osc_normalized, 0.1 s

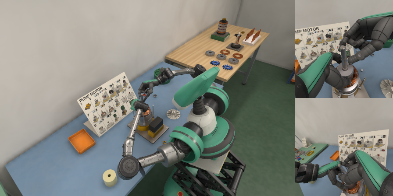R 472 53 276, -14 83 -53, 99 17 0, 16, tips 15 25 125, 15 68 125, 6 44 74, -10 40 66, -21 39 60. L 471 65 187, -5 -53 -85, -100 9 0, 51, tips 16 -15 124, 23 -81 125, 6 -81 125, -10 -43 56, -22 -41 51. Base. Camera -95 751 1056, 45 -59 -66, -81 -59 -3

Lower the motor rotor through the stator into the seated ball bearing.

[0.005, 0.002, -0.003, 0.000, 0.000, 0.000, 0.67, 0.000, 0.000, 0.000, 0.000, 0.000, 0.000, 0.000, 0.000, 0.000, 0.000, 0.000, 0.000, 0.000, 0.000, 0.000, 0.000, 0.000, 0.000, 0.000, 0.000, 0.000, 0.26, 0.000, 0.000, 0.000, 0.000, 0.000, 0.000, 0.000, 0.000, 0.000, 0.000, 0.000, 0.000, 0.000, 0.000, 0.000, 0.000, 0.000, 0.000]
